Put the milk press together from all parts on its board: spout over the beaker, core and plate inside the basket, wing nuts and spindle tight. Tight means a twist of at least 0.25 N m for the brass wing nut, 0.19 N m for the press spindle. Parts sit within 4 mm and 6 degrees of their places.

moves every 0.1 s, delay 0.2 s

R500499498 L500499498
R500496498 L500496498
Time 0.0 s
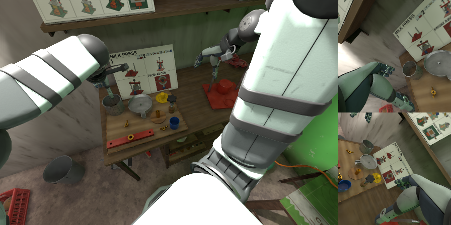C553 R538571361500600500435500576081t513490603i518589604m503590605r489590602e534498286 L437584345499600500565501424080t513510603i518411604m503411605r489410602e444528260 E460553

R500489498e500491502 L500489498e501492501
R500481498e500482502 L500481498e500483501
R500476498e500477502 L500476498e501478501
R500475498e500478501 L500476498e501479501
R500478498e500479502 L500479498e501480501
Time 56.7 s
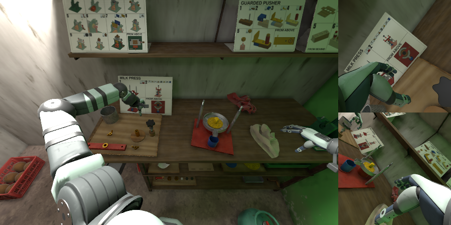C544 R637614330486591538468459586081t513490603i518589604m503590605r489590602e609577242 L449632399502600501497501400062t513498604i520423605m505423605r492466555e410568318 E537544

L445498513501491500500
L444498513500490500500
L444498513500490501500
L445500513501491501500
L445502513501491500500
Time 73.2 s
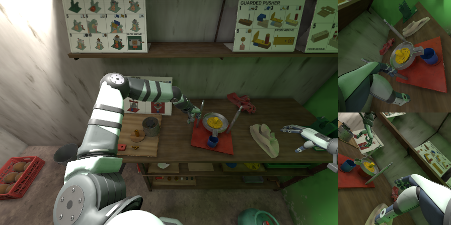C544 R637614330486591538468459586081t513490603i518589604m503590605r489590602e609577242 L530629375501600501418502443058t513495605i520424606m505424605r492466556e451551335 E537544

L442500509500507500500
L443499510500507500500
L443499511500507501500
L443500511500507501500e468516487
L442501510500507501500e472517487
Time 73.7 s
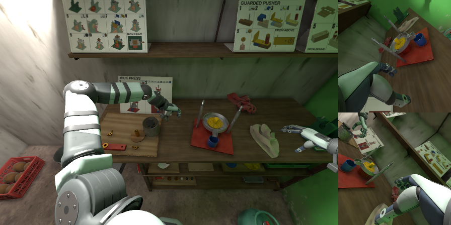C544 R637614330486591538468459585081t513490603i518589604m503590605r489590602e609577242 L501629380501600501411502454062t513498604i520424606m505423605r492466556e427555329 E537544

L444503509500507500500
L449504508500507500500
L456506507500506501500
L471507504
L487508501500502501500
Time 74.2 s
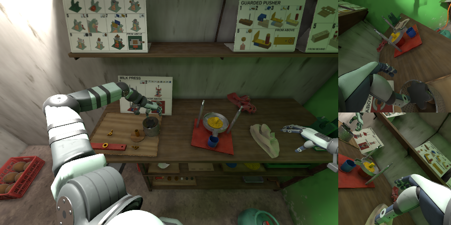C544 R637614330486591538468459586081t513490603i518589604m503590605r489590602e609577242 L473632385501600501406502466062t513498604i520423606m505423605r492466556e415563322 E537544

L496505499
L499502499
hold
hold
L499499498
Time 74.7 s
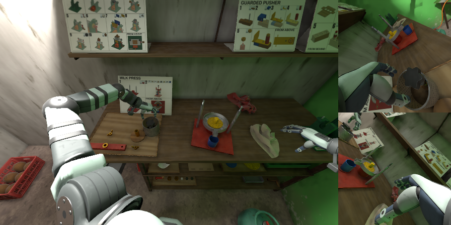C544 R637614330486591538468459586081t513490603i518589604m503590605r489590602e609577242 L470635386501600501405501468062t513498604i520423606m505423605r492466556e415564322 E537544

hold
L500499498
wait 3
L501499498
L502498498
L502498498
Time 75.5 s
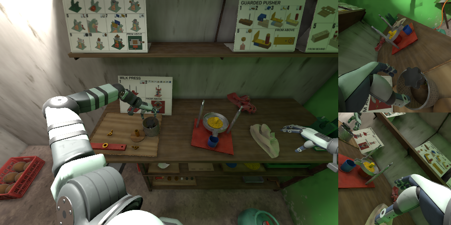C544 R637614330486591538468459586081t513490603i518589604m503590605r489590602e609577242 L470635386501600501405501468062t513498604i520423606m505423605r492466556e415564322 E537544

hold
hold
hold
L500504498500498500500
L500510497500496499500
L500515497
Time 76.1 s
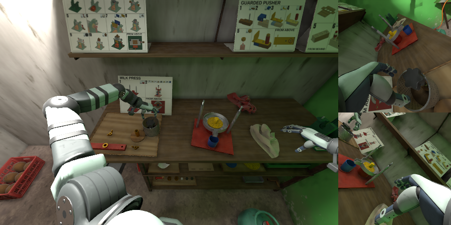C544 R637614330486591538468459586081t513490603i518589604m503590605r489590602e609577242 L470635386501600501406501467062t513498604i520423606m505423605r492466556e415564322 E537544

L499517498
L499518498500499500500
L500519498
L500518498
L500518498
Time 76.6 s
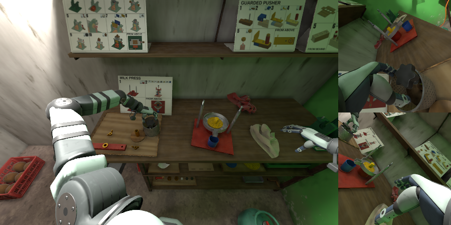C544 R637614330486591538468459586081t513490603i518589604m503590605r489590602e609577242 L470646386501600500407501463062t513498604i520423606m505423605r492466556e416566323 E537544

L500514498
L500510498
L500505499
L500502499
hold
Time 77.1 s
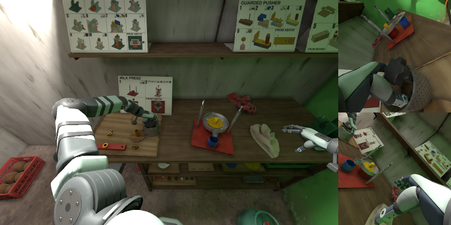C544 R637614330486591538468459586081t513490603i518589604m503590605r489590602e609577242 L470652386502600500407502463062t513498604i520423606m505424605r492466556e418567325 E537544

L501500498
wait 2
L500498499
hold
Lt500501500i500499500m500497500
Lt500505500i500495500m500493500
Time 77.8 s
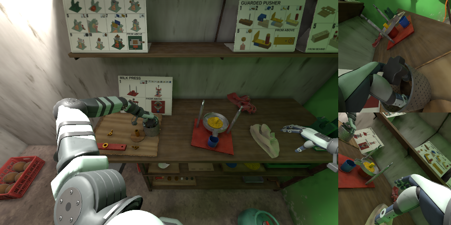C544 R637614330486591538468459586081t513490603i518589604m503590605r489590602e609577242 L470652386502600500407502463062t513498604i520423606m505424605r492466556e418568325 E537544

Lt500508500i500492500m499488500
Lt500511499i500493500m499483499
Lt500512498i500493499m499481498
Lt501513496m499481496
Lt502515495m500482495
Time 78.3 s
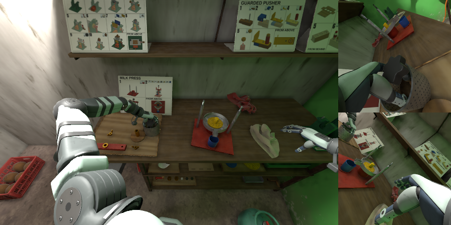C544 R637614330486591538468459586081t513490603i518589604m503590605r489590602e609577242 L470652386501600500407501463073t512500606i520413605m505417607r492466556e419568325 E537544

Lt502518494m500482494
Lt502520493
Lt501523492m499482494
Lt501525491m499481493
Lt501526490
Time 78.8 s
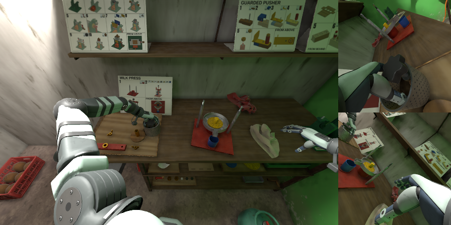C544 R637614330486591538468459586081t513490603i518589604m503590605r489590602e609577242 L470653386502600500407502463073t513499606i520411605m506416607r492466556e418567325 E537544

Lt502528489m498480492
Lt501529489m498479492
L500496497t500530488m498477492
L500493496t503531487m498475491
L500491495t505532486
L500490493t505533485m498474490
L500491491t505534484m499473489
L500491491t505535483m499472489
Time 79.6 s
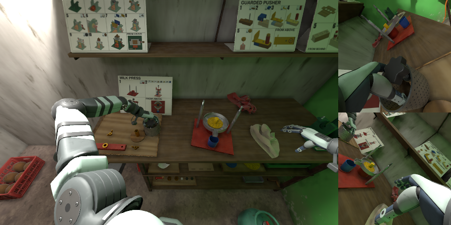C544 R637614330486591538468459586081t513490603i518589604m503590605r489590602e609577242 L470651385501600501407502463073t511500606i520411605m505416607r492466556e416567323 E537544

L500492490t505536483m499471488
L500492489
L500492488i500497499
L500490490t500508495m500503501
L500485492t498496502m501518508
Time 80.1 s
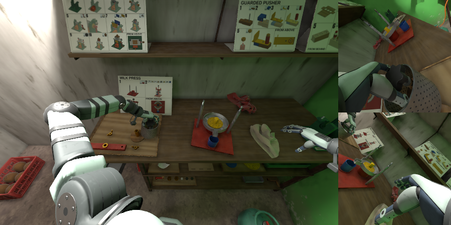C544 R637614330486591538468459586081t513490603i518589604m503590605r489590602e609577242 L471647380502600501407502464080t516526596i520412605m504389596r492466556e412569320 E537544

L501480493t496490506m501520509
L501472495t497485507m501513505
L500466497t498488506
L499463498t499492503
L499462498
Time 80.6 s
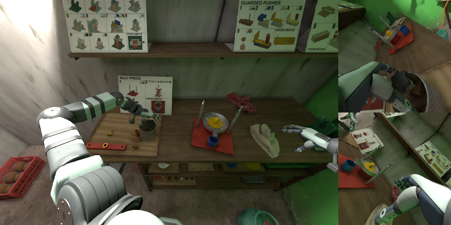C544 R637614330486591538468459586081t513490603i518589604m503590605r489590602e609577242 L471635378502600501407502464080t513514602i520411604m505410605r492466556e409571317 E537544

L500462498t500498501
L500464498
L499472498
L500481498
L500490498
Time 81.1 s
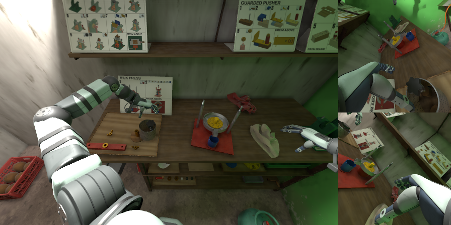C544 R637614330486591538468459586081t513490603i518589604m503590605r489590602e609577242 L471619378501600501407502464080t513510603i520411604m506410605r492466556e409568317 E537544

L500495499
hold
L500498498
hold
hold
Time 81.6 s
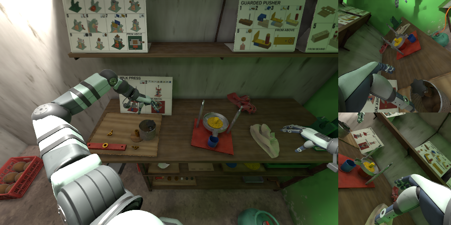C544 R637614330486591538468459586081t513490603i518589604m503590605r489590602e609577242 L471615378501600501407501464080t513510603i520411604m506410605r492466556e409566317 E537544

hold
L496503497500501499500t500497501i500503501m500504500
L492506497501502497500t500493501i500507501m500507500
L489509496501502496500t500490501i500510501m500510500
L488510496502502496500t500489500i500510500m500511500
L488511496502502496500t500489500i500510500m500511500
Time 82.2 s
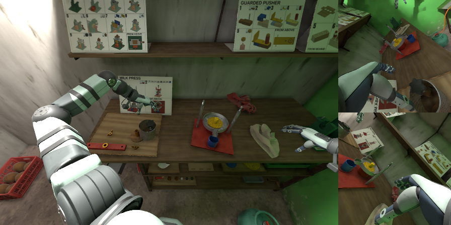C544 R637614330486591538468459586081t513490603i518589604m503590605r489590602e609577242 L468617378505600502406505466073t513504605i520418606m505417605r492466556e407571316 E537544

L488511496501502496500t500489500i500510500m500511500e494512494
L489511496501502497500t500489500i500511500m500511500
L490512496501502497500t500489500i500511500m500511500
L491510497501502497500t500489500i500511500m500511500
L491510497501502497500t500495499i500502499m500502499r500500499
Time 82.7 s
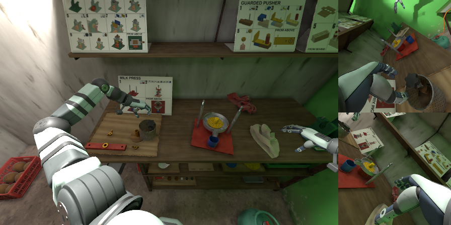C544 R637614330486591538468459586081t513490603i518589604m503590605r489590602e609577242 L463624377512599504406512469040t513487605i520434606m505434605r492466556e404579312 E537544

L492510497501502497500t501481495i499509498m500509497r500500498
L492510497501501497500t500501500i500503500m500502500r500500499
L492511496501501498500t499501501m500502501
L492511496501501498500t501491498i500505499m500505499
L492511497501502497500t500502501i501500500m500500501r500500501
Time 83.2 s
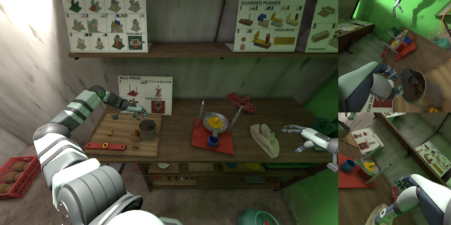C544 R637614330486591538468459586081t513490603i518589604m503590605r489590602e609577242 L458630376517598505405518472023t513478604i519443605m505442605r492466555e403584309 E537544

L493511497501502497500t500503501
L493511497501501498500
L493510497501501498500
L493509497501501498500t500501500
L495507497500501498500
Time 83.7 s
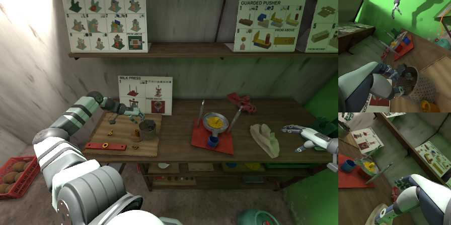C544 R637614330486591538468459586081t513490603i518589604m503590605r489590602e609577242 L455635376521598506406522475023t513479605i520443605m505443605r492466556e402587307 E537544

L498504498
L499501499
L499500498
hold
L500499498
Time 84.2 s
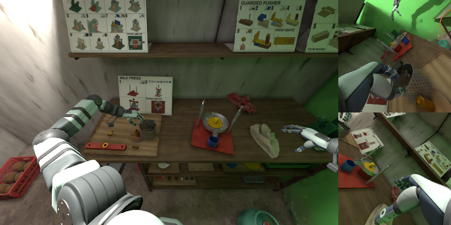C544 R637614330486591538468459586081t513490603i518589604m503590605r489590602e609577242 L453638375523597505406524476024t513479605i520443605m505442605r492466556e402587307 E537544

hold
hold
L500503498501501499500
L500508498
L500513498501500500500
L500515499501500500500
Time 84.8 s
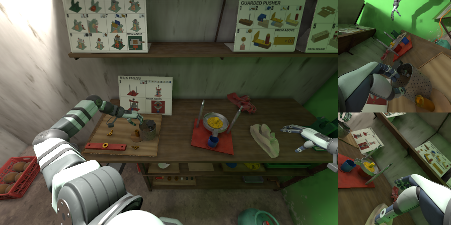C544 R637614330486591538468459586081t513490603i518589604m503590605r489590602e609577242 L453641375524597506406525477024t513479605i520443605m505442605r492466556e402587307 E537544

L500516498
L500515498
L500511498
L500507498
L500504498
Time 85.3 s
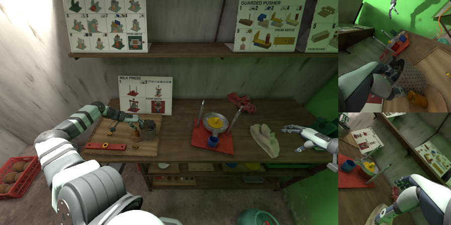C544 R637614330486591538468459586081t513490603i518589604m503590605r489590602e609577242 L453649376524597506406525477024t513479605i520443605m505442605r492466556e403588308 E537544

L500502498
hold
hold
L500499498
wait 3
Lt500496500i500503500m500504500
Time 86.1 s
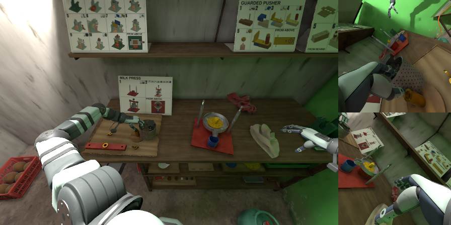C544 R637614330486591538468459586081t513490603i518589604m503590605r489590602e609577242 L454650376524597507406525477024t513479605i520443605m505442605r492466556e403588308 E537544

Lt500494500i500504500m500506500
Li500504500
Lt500495500i500504500m500506500
Lt500495500i500504500m500506500
Lt500495500i500505500m500506500
Lt500495500i500505500m500506500
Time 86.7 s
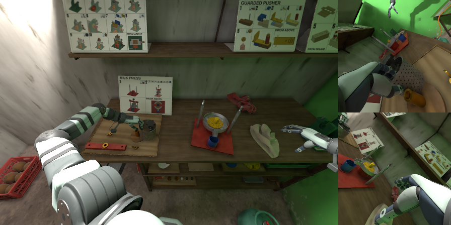C544 R637614330486591538468459586081t513490603i518589604m503590605r489590602e609577242 L454650376524597507406525477008t513471605i520449605m506452606r492466556e403588308 E537544

Lt500495500i500505500m500506500
Lt500495500i500505500m500501499
Lt500495500
Lt502483493i498508497m499510495r500500499
Lt504468481i495516491m498519489r500500497
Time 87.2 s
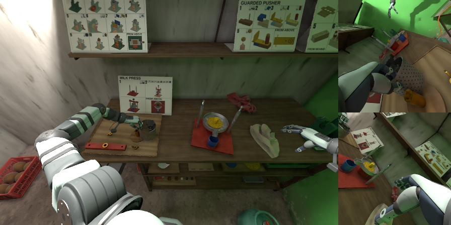C544 R637614330486591538468459586081t513490603i518589604m503590605r489590602e609577242 L453650376524597507406525477000t513466605i521454606m506454606r492466556e403588308 E537544

Lt505466478i495518490m497520488
Lt504471482i495515492m497517489
Lm498517490r500500498
L501498498t504472483r500500498
L502497497500500499500r500500498e502505498
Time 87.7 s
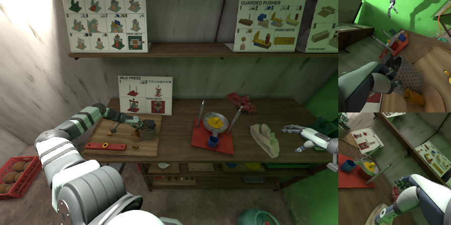C544 R637614330486591538468459586081t513490603i518589604m503590605r489590602e609577242 L454650375524597507406525477000t513464604i520455605m506456606r492466552e403588308 E537544

L503495496501500498500e500507498
L505494495501500497500r500500498
L505494494501500496500
L505493494501500495500
L504493495501500495500t505470482i496517492m498517489r500499498
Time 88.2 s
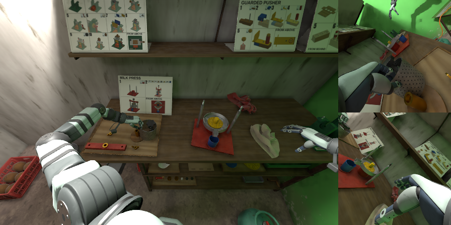C544 R637614330486591538468459586081t513490603i518589604m503590605r489590602e609577242 L455649374527596507407528477000t512464604i520454605m505456606r492466549e402591306 E537544

L503492496501500495500t506466478i496519490m498519487
L502493497501500496500t507463474i495520489m497522485
L501494497t508462472m497523484r500499499
L500496498500500498500
L500497498i495520488r500499499
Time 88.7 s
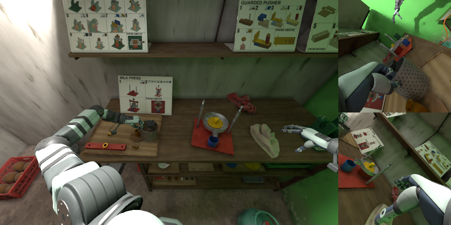C544 R637614330486591538468459586081t513490603i518589604m503590605r489590602e609577242 L457647373533594508409534478000t512464603i520455605m506456606r492465547e402593304 E537544

hold
hold
L501493499
L501489500
L502485501
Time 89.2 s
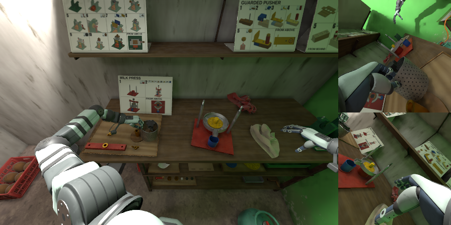C544 R637614330486591538468459586081t513490603i518589604m503590605r489590602e609577242 L457645374534594508409535478000t512463603i520456604m506455606r492464546e402593304 E537544

L503482501501500499500i495520489m497524483
L504478501
L505475500500500498500
L506472499500500497500
L505470499501500496500
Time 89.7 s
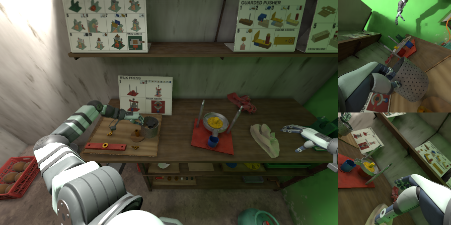C544 R637614330486591538468459586081t513490603i518589604m503590605r489590602e609577242 L459637375535593509409536478000t512463603i520455605m506455606r492464546e402591305 E537544

L504469499501500495500
L502468498501500494500
L500468498502500493500
L498469497502500493500
L497475497502500494500
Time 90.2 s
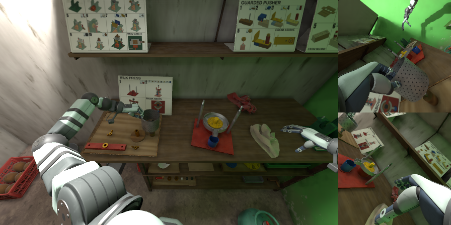C544 R637614330486591538468459586081t513490603i518589604m503590605r489590602e609577242 L460622375542590510413543478000t512463603i520455605m506455606r492464546e401590304 E537544

L498483497501501496500
L499491498m497525482
L500494499500500499500t509463474
hold
hold
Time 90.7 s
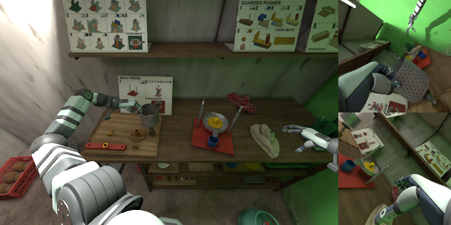C544 R637614330486591538468459586081t513490603i518589604m503590605r489590602e609577242 L459615375547588511415548479000t512464603i520455605m506456606r492464546e401589304 E537544

hold
L505497496501499499500
L513497495501498499500
L525498493500496499500
L536498492500494499500
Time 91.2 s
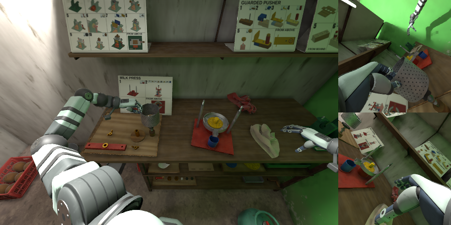C544 R637614330486591538468459586081t513490603i518589604m503590605r489590602e609577242 L462615375547587513415549478000t512464603i520455605m506456606r492464546e401591304 E537544

L543497490500493499500
L546496490501493499500e500501500
L547496489501493499500
L547497489500493499500e502488509
L546496490501492499500e504479515
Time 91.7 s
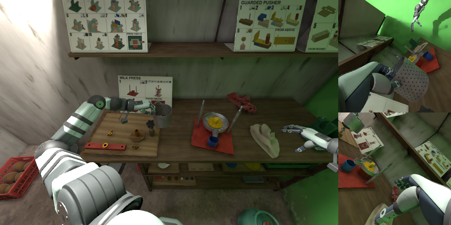C544 R637614330486591538468459586081t513490603i518589604m503590605r489590602e609577242 L483614371545588518418548469000t512464603i520455605m506456606r492464546e401594303 E537544

L546497490501492499500e506473519
L548497489501493499500e511465525
L547496490501493499500
L546496491501492499500t510463474m497525481
L546497491501492499500
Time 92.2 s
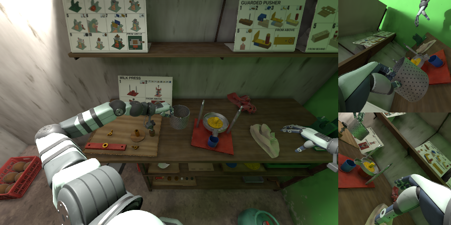C544 R637614330486591538468459586081t513490603i518589604m503590605r489590602e609577242 L510614367542588524424548457000t512464603i520456605m506456606r492464546e406578314 E537544

L548497492501492499500
L549497493501493499500
L549497495501493499500
L548497497501492499500
L547497501501492499500
